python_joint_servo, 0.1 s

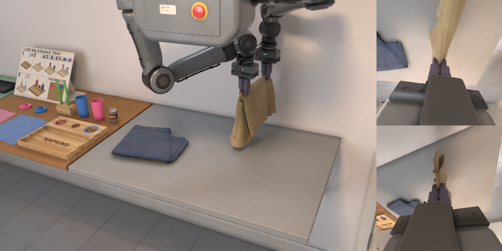R joints 77 9 -102 62 -70 -4 152, 542 -55 286, 0 2 -100, -15 -99 -2, 8. L joints 1 -6 -36 104 -22 -108 49, 347 -27 286, 5 2 -100, -14 -99 -3, 8. Torso joints 786. Base. Camera -996 -504 887, 78 43 -46, 46 -89 -4
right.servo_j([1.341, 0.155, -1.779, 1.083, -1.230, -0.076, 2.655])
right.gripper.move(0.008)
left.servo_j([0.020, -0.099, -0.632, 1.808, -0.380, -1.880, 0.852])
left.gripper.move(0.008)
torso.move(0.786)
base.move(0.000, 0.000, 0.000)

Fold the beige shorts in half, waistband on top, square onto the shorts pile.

right.servo_j([1.313, 0.157, -1.768, 1.047, -1.204, -0.084, 2.685])
right.gripper.move(0.005)
left.servo_j([0.025, -0.044, -0.647, 1.812, -0.412, -1.824, 0.830])
left.gripper.move(0.006)
